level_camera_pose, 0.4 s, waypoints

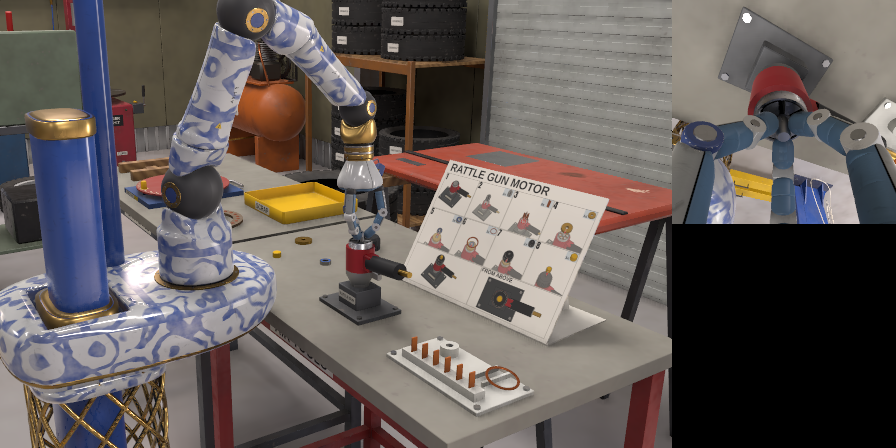R 54 468 1447, 4 100 -9, 51 -10 -85, 12, tips 0 -14 146, 11 6 146, -13 7 146. Base. Camera 637, 0 30 95, 100 0 0
R514617612504600491551490415012t500500500i500500500m500500500 B500500500

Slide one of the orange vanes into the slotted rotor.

R514615612504600491551490415021t500495500i505503500m497503500
